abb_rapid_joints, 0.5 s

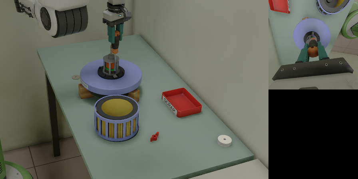R joints -139 78 86 102 -78 -96 -109, 351 448 290, -1 1 -100, -54 -84 0, 30. Torso joints 512. Base. Camera 760 -981 998, -18 82 -54, 97 24 3
MoveAbsJ [-139.4,78.0,86.5,102.2,-78.2,-96.0,-109.1], vmax, fine, tool0;
g_MoveTo 30.5;
Set_torso [512.3];
Set_base [0.0,0.0,0.0];

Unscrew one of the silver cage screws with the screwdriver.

MoveAbsJ [-140.3,81.5,89.8,102.6,-81.3,-91.4,-43.8], vmax, fine, tool0;
g_MoveTo 21.0;
Set_base [0.3,0.0,0.0];
